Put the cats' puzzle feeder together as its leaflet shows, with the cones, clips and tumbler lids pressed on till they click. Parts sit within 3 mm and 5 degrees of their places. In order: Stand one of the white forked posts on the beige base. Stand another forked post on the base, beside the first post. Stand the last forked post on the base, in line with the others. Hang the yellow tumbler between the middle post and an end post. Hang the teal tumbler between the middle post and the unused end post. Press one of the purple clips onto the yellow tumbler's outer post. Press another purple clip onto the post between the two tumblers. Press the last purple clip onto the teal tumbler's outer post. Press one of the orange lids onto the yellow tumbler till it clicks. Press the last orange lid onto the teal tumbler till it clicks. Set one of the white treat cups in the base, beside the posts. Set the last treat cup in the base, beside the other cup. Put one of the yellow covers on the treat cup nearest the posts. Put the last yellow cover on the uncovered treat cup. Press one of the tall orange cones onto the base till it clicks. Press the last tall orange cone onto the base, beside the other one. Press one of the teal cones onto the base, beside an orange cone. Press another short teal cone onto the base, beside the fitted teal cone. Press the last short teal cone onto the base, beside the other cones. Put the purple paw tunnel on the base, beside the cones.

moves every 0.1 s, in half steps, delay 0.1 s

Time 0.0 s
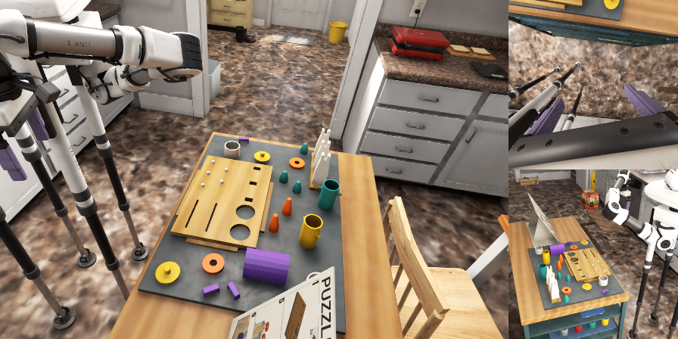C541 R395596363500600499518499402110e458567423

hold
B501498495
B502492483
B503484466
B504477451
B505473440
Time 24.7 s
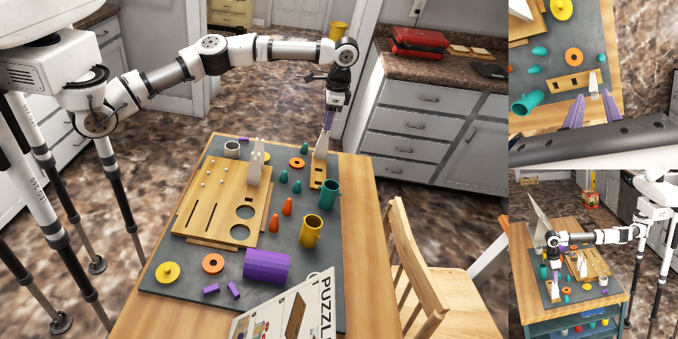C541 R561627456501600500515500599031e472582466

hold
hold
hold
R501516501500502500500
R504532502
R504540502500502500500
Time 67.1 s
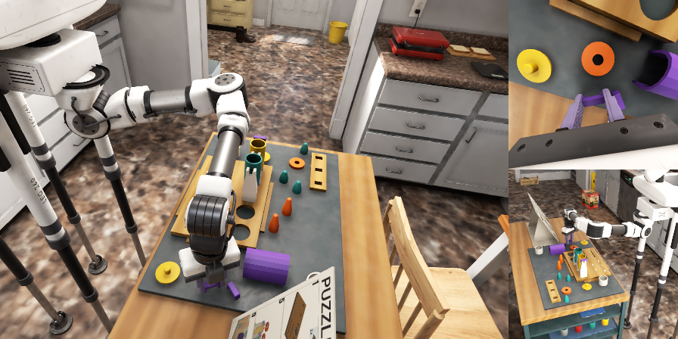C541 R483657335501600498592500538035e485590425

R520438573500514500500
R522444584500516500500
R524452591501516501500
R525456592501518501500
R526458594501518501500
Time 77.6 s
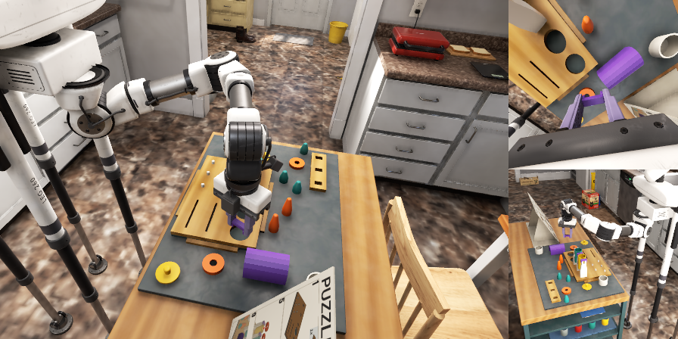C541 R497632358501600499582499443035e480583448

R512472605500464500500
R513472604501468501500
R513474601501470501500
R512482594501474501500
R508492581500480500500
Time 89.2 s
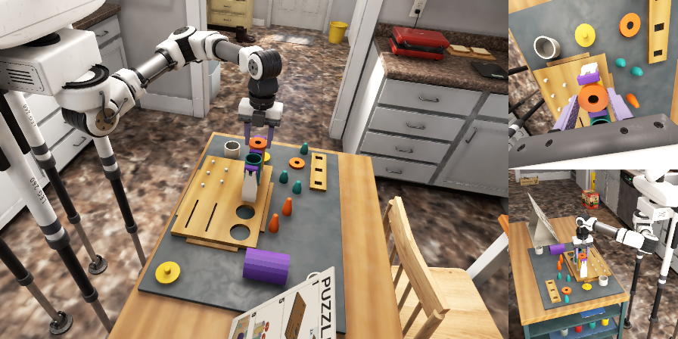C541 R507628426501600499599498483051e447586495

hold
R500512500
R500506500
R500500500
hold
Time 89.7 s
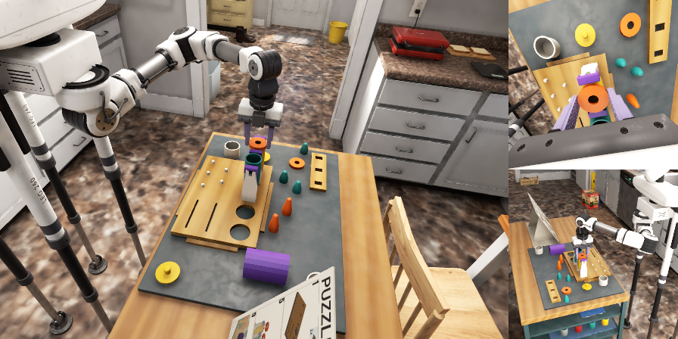C541 R507629426501600499599499483051e447586495

R500498500
hold
hold
R500500500500500500515
hold
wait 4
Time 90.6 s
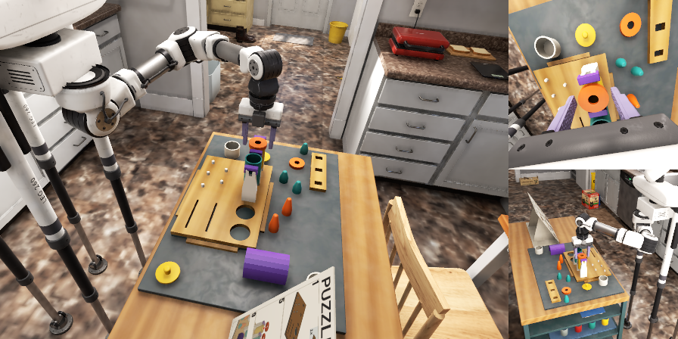C541 R506628426501600499599499483063e447586495

hold
R500482500
R501454501
R520448512500510500500
R545466529500526500500
R567494541500538500500e519504488
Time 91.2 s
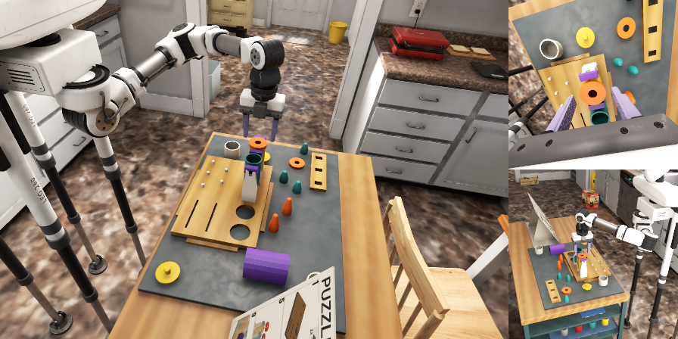C541 R508621427501600499598499481066e448583493

R575520547500544500500e517498486
R575536547501548499500e520506486
R577542548501552499500
R573552544500554500500
R567562541500556500500
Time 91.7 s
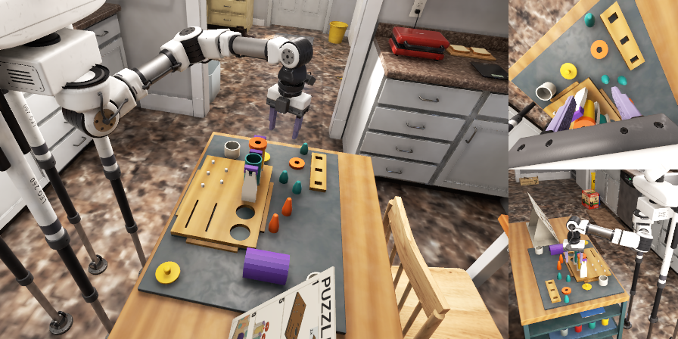C541 R527625439500600499582499443066e453585490

R556572535501554499500
R543576528501548499500
R532578519500540497500
R520574512500534497500
R511566506501526499500
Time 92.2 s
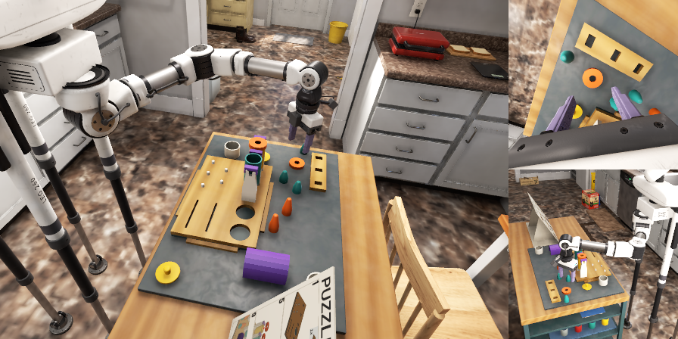C541 R541644448500600499549499413066e460597487

R506562503500516500500
R503544500500508500500
R500520500
hold
hold
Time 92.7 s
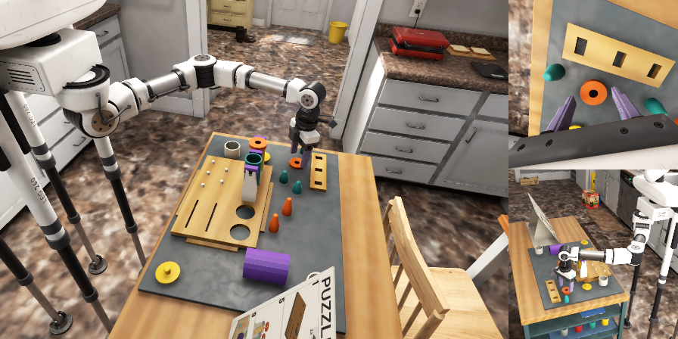C541 R543657449500600500536500407066e460603487

R500502500
R500516500
R500528500500502500500
R500526500
R500518500
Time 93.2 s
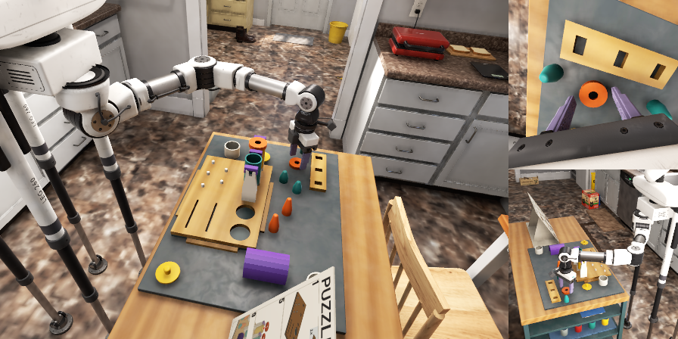C541 R543660449500600500535500406066e460605487

hold
hold
R499500499
hold
R500500500500500500460
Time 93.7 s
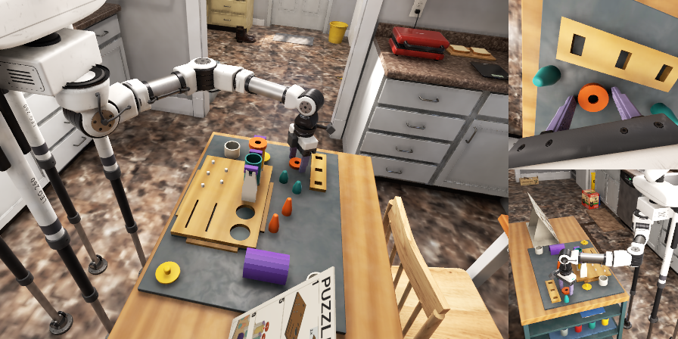C541 R543662449500600500535500406066e460606487

R501500501500500500460
R500500500500500500460
R500500500500500500460
R500500500500500500490
R500500500500500500490
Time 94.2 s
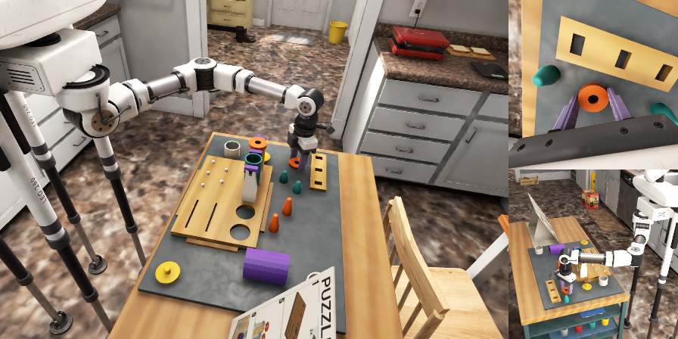C541 R543662449500600500535500406050e460606488

R500496500500500500490
R500474500500496500500
R499446499500492500500
R496420496500484500500
R493404493500474500500
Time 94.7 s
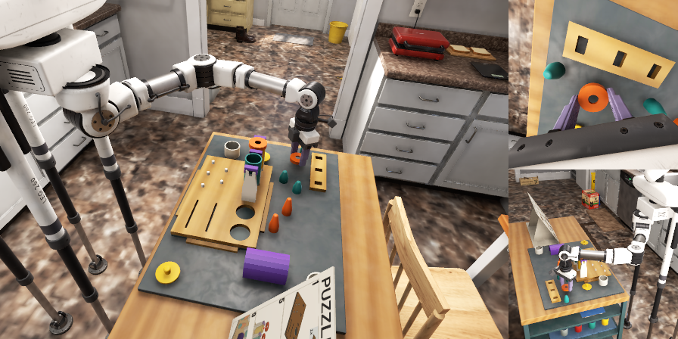C541 R542655449501600500539500408050e460603487

R483398485500466500500
R475400477500462500500
R463408464499458501500
R452420449499454501500
R441440438501454501500
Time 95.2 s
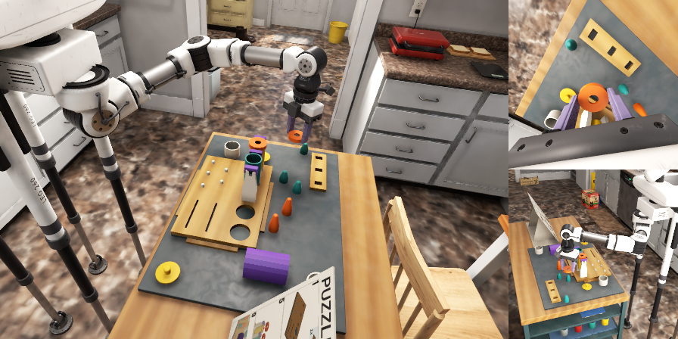C541 R535629442501600499568499427050e458589487

R431456431501454501500
R427470426499454501500
R424476423499454501500
R424486423499458501500
R429492426499462501500
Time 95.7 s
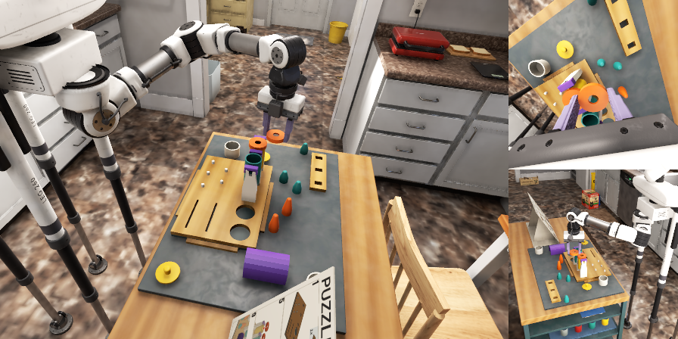C541 R516619423501600500592499461050e454579487

R441506438499470501500
R453520451499478501500
R470532468499486501500
R485534484499490501500
R494524494
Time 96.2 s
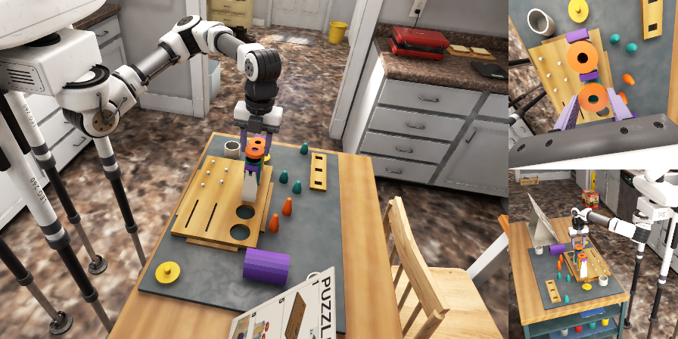C541 R504622410500600500598500481050e454575485

hold
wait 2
R501502501
R501506499
R501508499
R500510500
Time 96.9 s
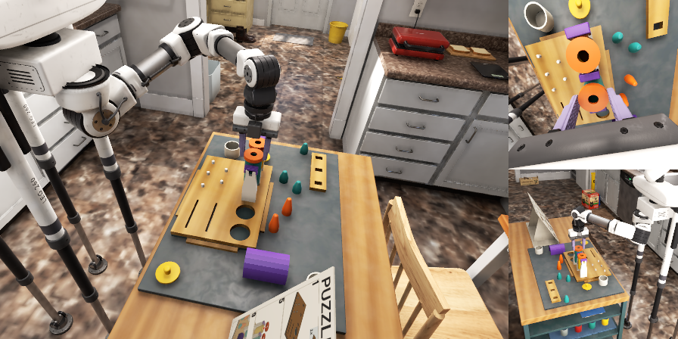C541 R503626409500600499599500484050e454576485

R500510500
R500510500
R500510500
R500510500
R500514500
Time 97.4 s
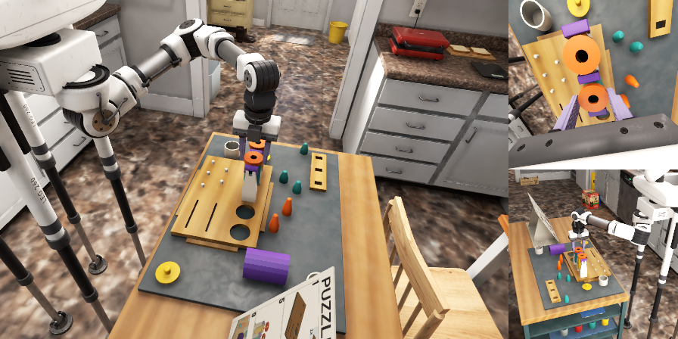C541 R503628409500600499599500484050e454578486

R500518500
R500518500
hold
R500516500
R500512500
R500506500
R500502500
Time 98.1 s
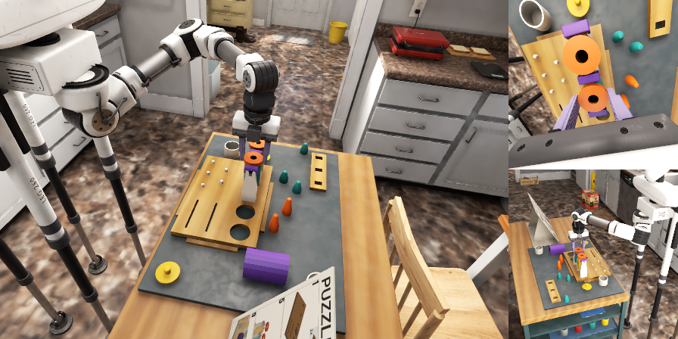C541 R503628409500600499599499484050e454578486

hold
hold
R500502500500500500517
hold
hold
hold
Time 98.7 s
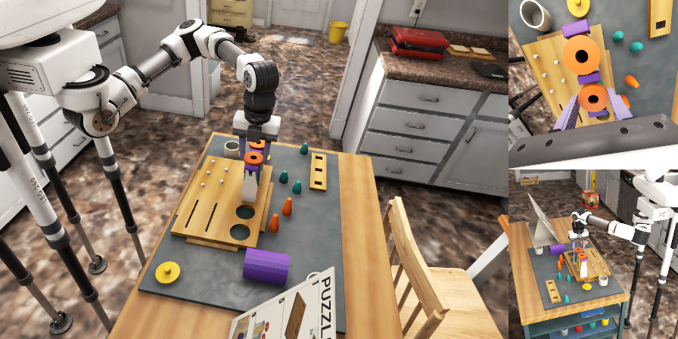C541 R503628409500600499599500484057e454578486

hold
hold
R500494503
R501470513501500499500
R505450528504500499500
R507458560506500500500
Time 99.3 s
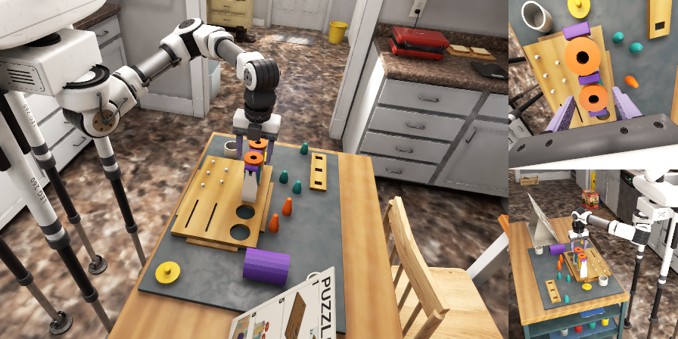C541 R503627410500600499599500484067e454577486

R508480584507500499500
R505500598507500499500
R496510600509500497500
R481514596510500499500
R466514591510500499500
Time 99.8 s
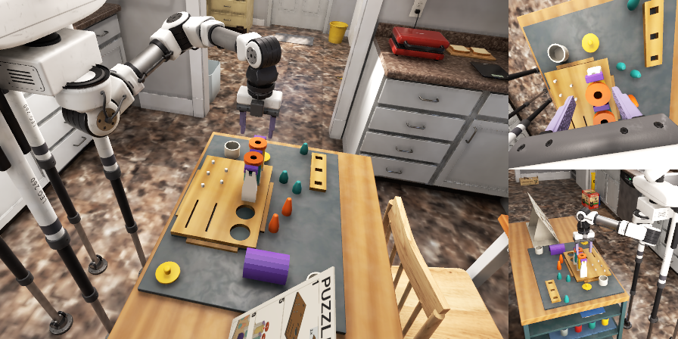C541 R505621432502600506599499484067e443576494

R450516584510500499500
R440524574510500499500
R442542561510500499500
R452562548510500499500
R468580533508500500500
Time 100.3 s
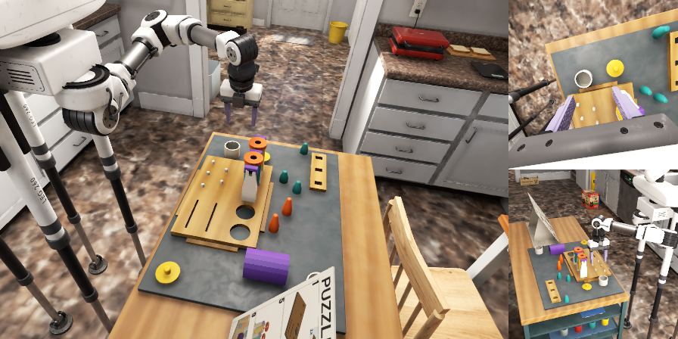C541 R493626451503599514599499483067e423579505

R481586521507498499500
R490578510
R497562503503500500500
R500536500
hold
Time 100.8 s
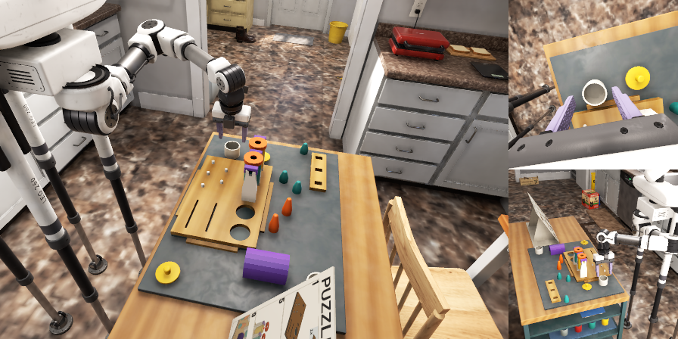C541 R487647458504598520599499484067e419587509

hold
R500500500
R500514500
R500528500
R500528500
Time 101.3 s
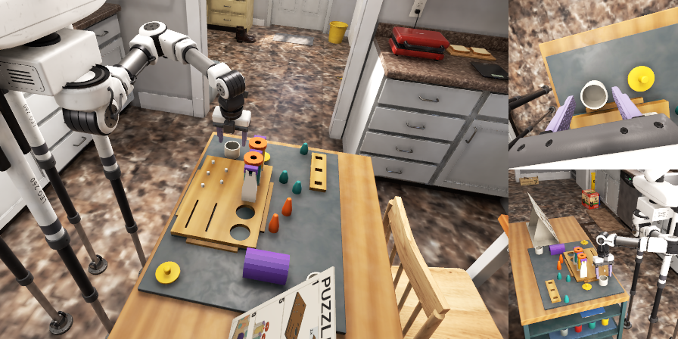C541 R487652458504598520599500484067e419588509

R500520500
R500522500
R500526500
R500518500
hold
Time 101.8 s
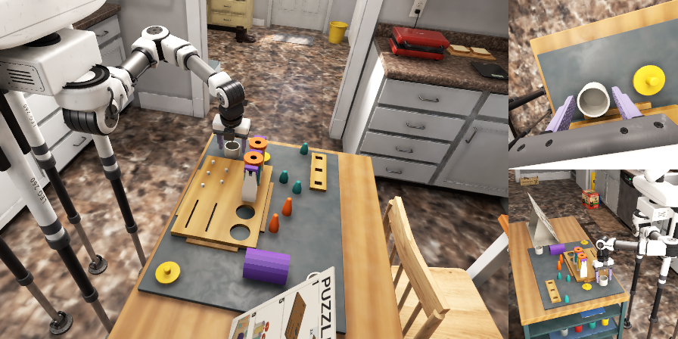C541 R487658458504598520599500484067e420591509

hold
R500500500500500500460
R500500500500500500460
R500500500500500500460
hold
R500500500500500500460
R500500500500500500490
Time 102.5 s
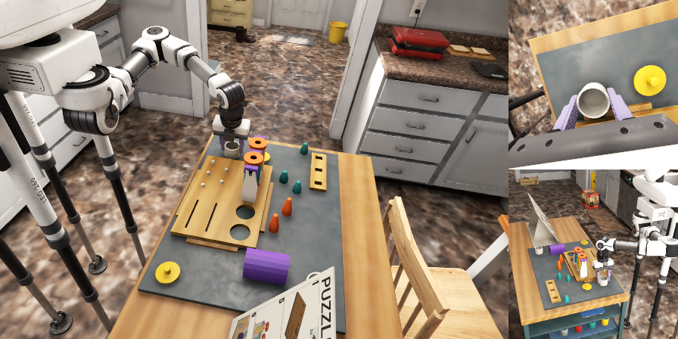C541 R487658458504598520599500484051e420592509

R500496500500500500490
R500474500500500500490
R501446501
R501422501
R499408496
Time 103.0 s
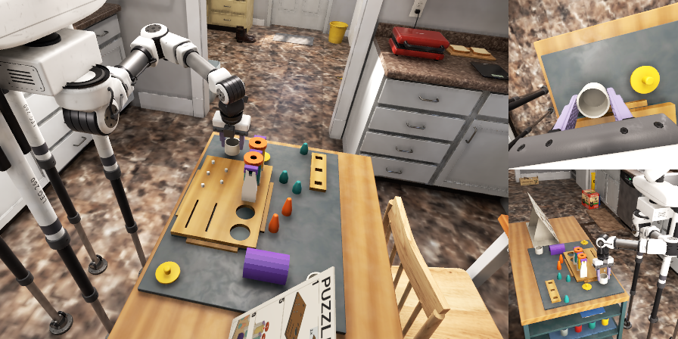C541 R487653458504598520599499484050e419589509

R495410469
R493420440
R488438418
R486452405
R489460399
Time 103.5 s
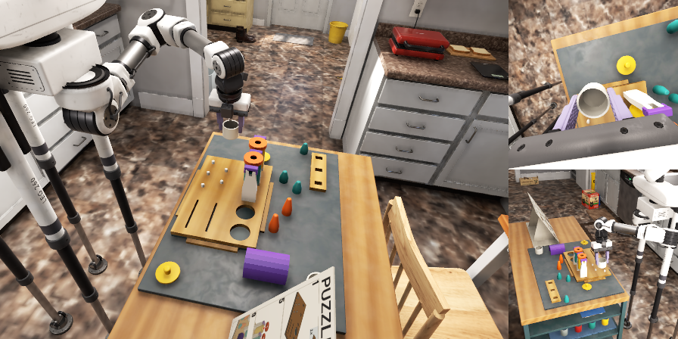C541 R485631447504598520599499484050e424577504

R497462398
R506462400e573468444
R515462400e588492441
R526462403e589496434
R537464406
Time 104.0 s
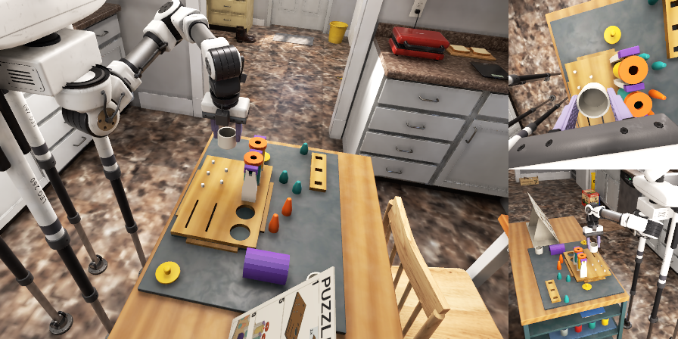C541 R485620420504598520599500484050e443568489

R546468409
R550476411
R550506416
R544538427
R528574457
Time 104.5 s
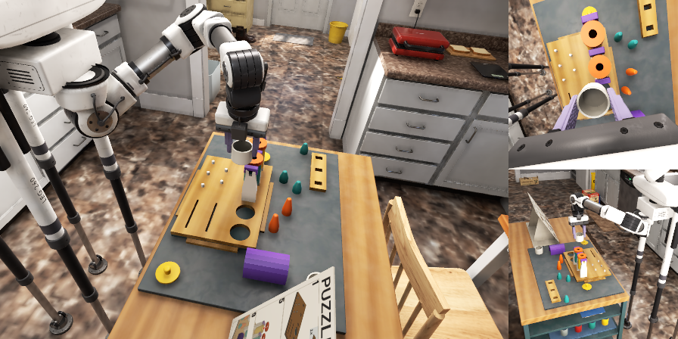C541 R497614396503598520599500484050e462564468

R510598485
R501606499
R499600501
R499588501
R500572500
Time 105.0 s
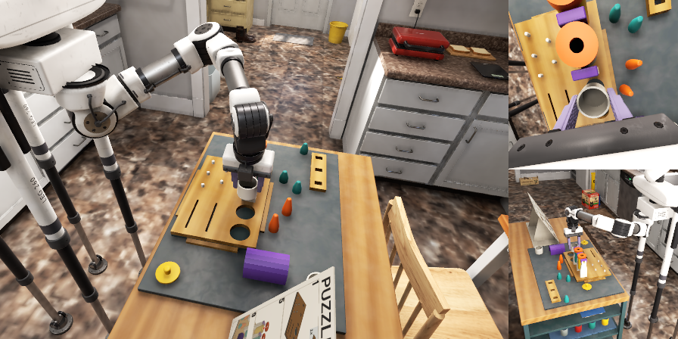C541 R500638390504598520599500484050e470574464

R500556500
R500542500
R499524501
hold
hold
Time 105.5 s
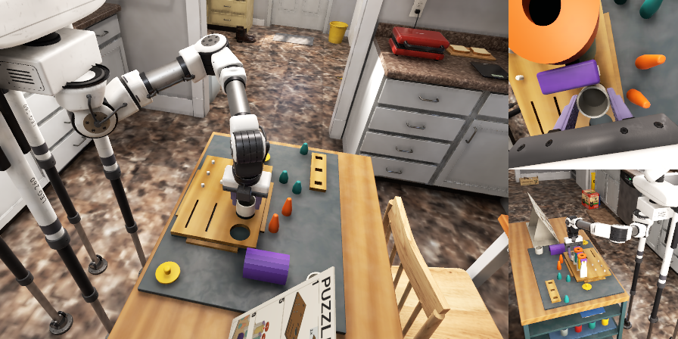C541 R500652390504598520599500484050e472580464

hold
R501502499
R500506500
R500508500
R500508500
R500508500
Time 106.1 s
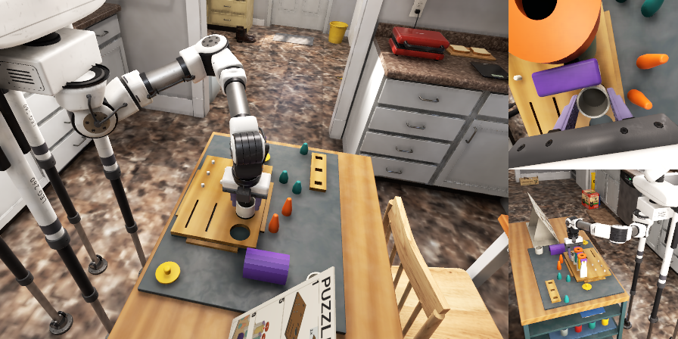C541 R500653390504598520599500484050e472581464

R500508500
R500510500
R500510500
R500508500
R500508500
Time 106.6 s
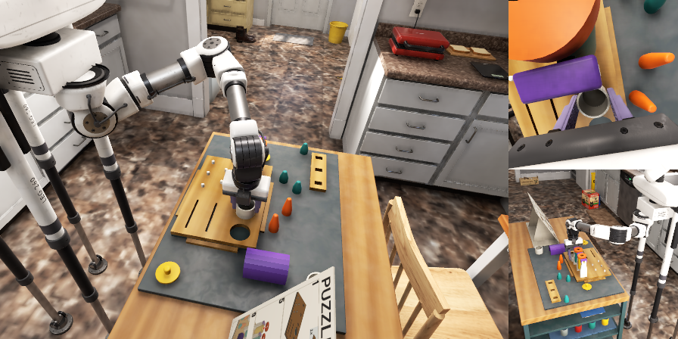C541 R500655390504598520599500484050e473582464

hold
R500502500
R500502500
hold
hold
R500502500500500500517
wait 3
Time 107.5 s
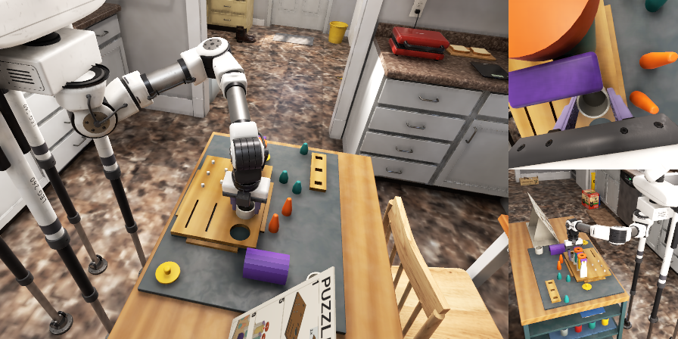C541 R500656390504598520599499484051e473583464

hold
hold
R500482500
R500452500
R509428489497500500500
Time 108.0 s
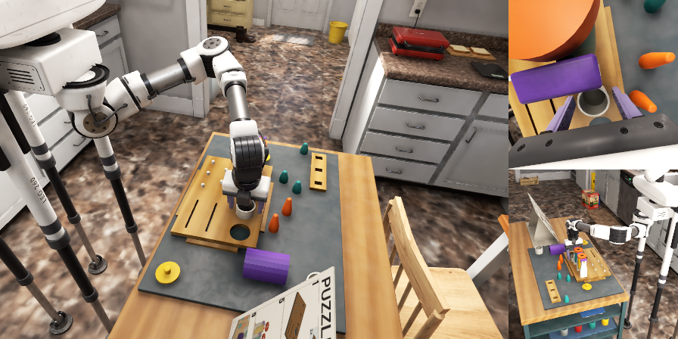C541 R500654390504598520599500484067e473582464

R525424471493500501500
R539440449486500503500
R555468430483500502500
R563490418480500502500
R567504414479500504500
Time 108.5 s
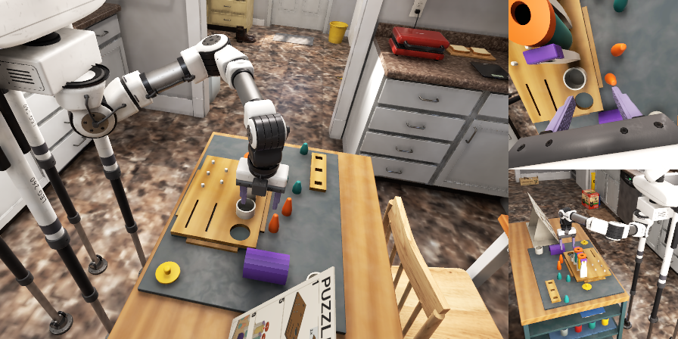C541 R510639377502600509599499484067e474578458

R567508414476500504500
R567510414474500502500
R567510414476500501500
R566510412477500502500
R564512414477500502500
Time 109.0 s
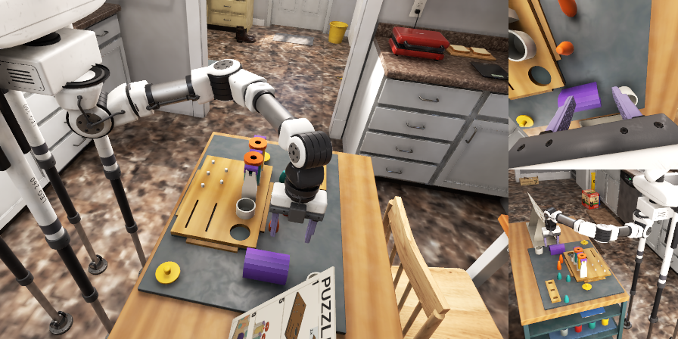C541 R526640357498599490599500484067e483588442

R564516416479500501500
R557526429483500500500
R541540447487500501500
R525538471492500500500
R510522487
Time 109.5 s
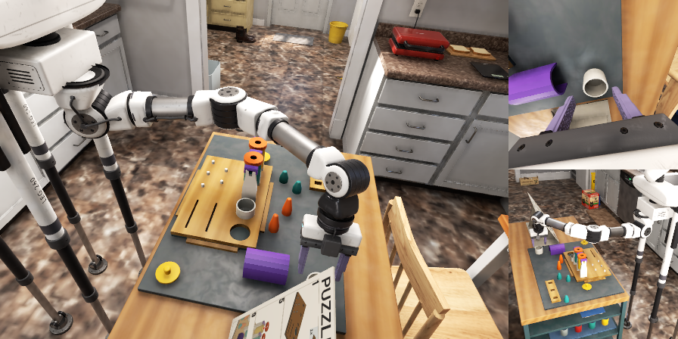C541 R541647336495596473599501484067e486598423

hold
hold
hold
R500516500
R499528499
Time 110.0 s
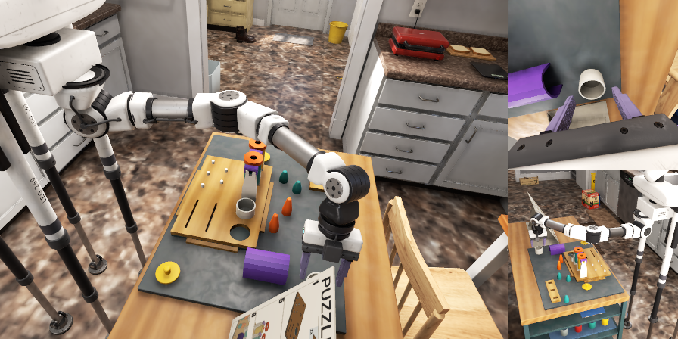C541 R542649335496596472599499484067e486600422

R499530499
R500522500
R500522500
R500526500
R500520500
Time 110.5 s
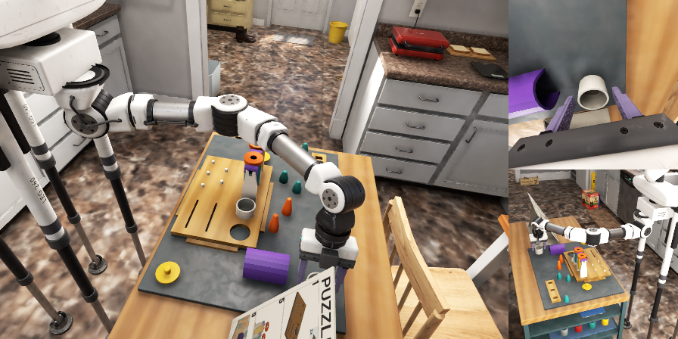C541 R542656335496596472599499484067e487603422

hold
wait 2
R500500500500500500460
R500500500500500500460
R500500500500500500460
hold
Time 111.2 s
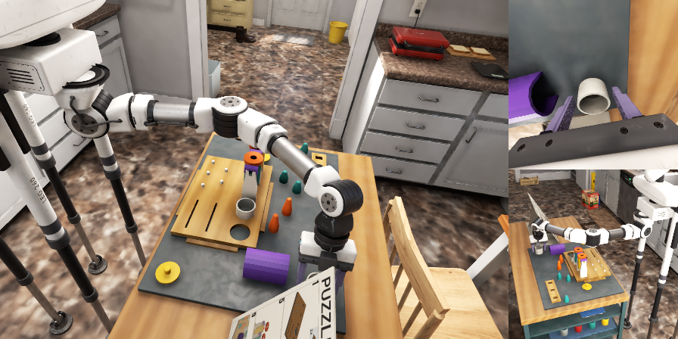C541 R542658335496596472599499484067e487604422

R500500500500500500460
R500500500500500500490
R500488500500500500490
R499466501500500500490
R494440506
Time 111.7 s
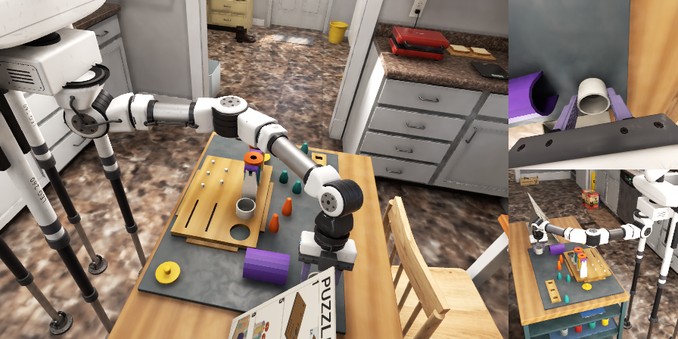C541 R542657335496596472599499484050e487604422

R487424512
R473422523
R453434537
R437452552
R427472559
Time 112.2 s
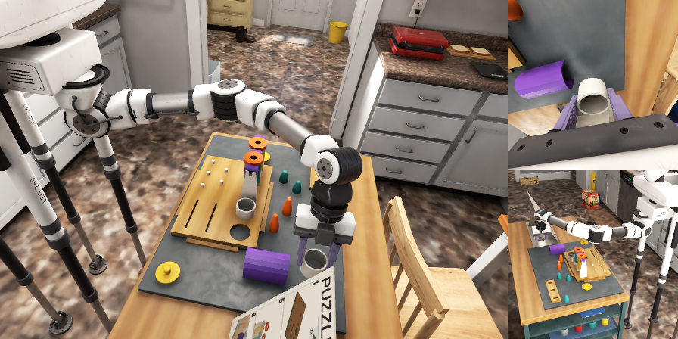C541 R537641339497596472599499484050e485594430

R421490562
R419502563
R419508563
R421512562
R424522559
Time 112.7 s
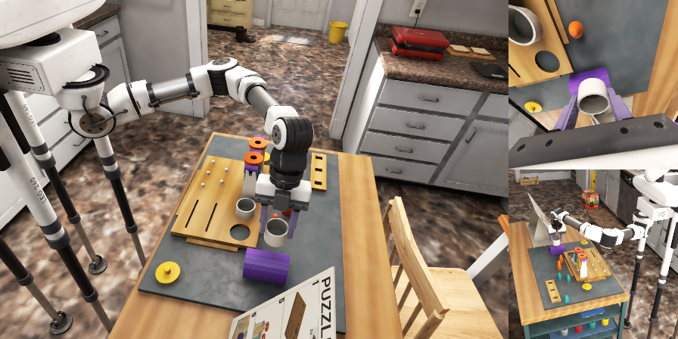C541 R515636357497596472599498484050e479591455

R429532556
R441540545
R458546532
R476548518
R489544508
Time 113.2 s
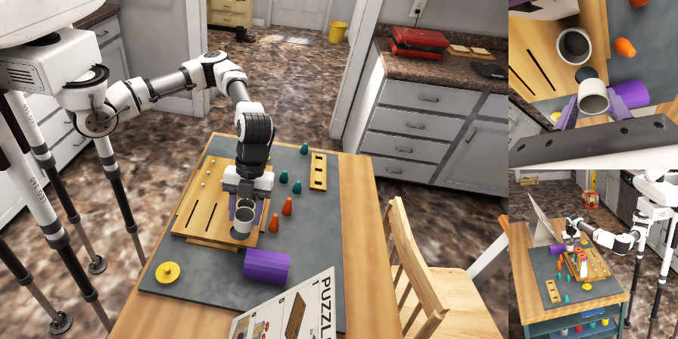C541 R498645370496596472599499484050e471594472

R497532503
hold
hold
hold
R500502500
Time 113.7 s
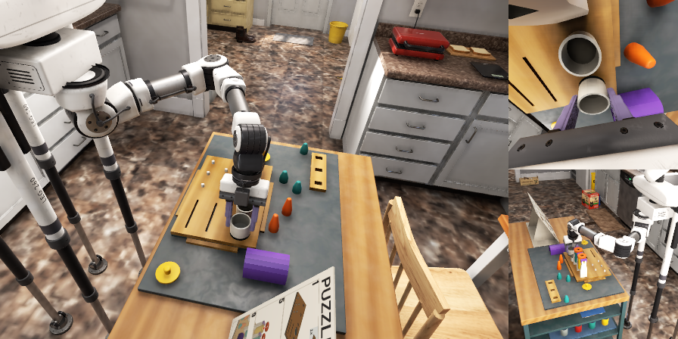C541 R497652371496596472599499484050e471598474

R500506500
R500510500
R500510500
R500508500
R500508500
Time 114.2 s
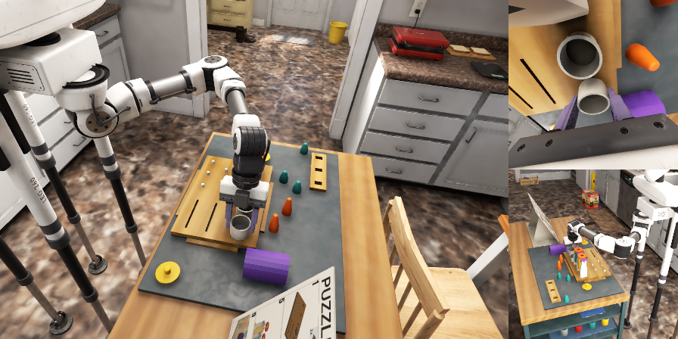C541 R497654371496596472599500484050e471598474

R500508500
R500508500
R500508500
R500510500
hold
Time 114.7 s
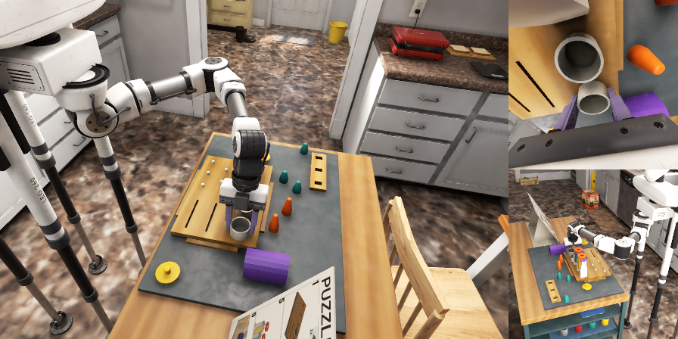C541 R497656371496596472599499484050e471599474

R500506500
hold
hold
R500500500
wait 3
R500500500500500500517
hold
hold
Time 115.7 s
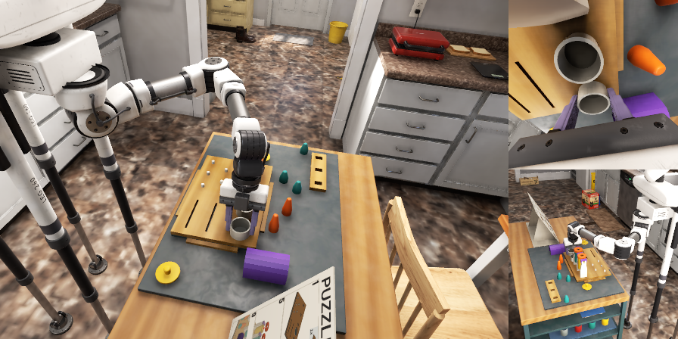C541 R497656371496596472599499484050e471600474

hold
hold
hold
R500490500
R500462500
